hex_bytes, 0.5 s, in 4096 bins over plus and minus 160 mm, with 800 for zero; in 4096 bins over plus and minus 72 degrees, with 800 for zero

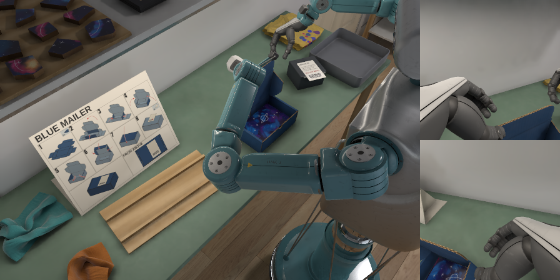R 260 842 1093, -20 74 -64, -65 39 65, 29, tips 15 25 124, 21 69 125, 5 69 125. L 126 800 941, 41 79 46, 71 5 -71, 26, tips 15 -26 125, 21 -67 125, 4 -67 125. Base. Camera 1856, 1 77 63, 100 -1 0

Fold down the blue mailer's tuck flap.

800800800800800800B1C8008008008008008008008008007FD8389F88058027D1EBF80178D80080088680180386E7F8800800800
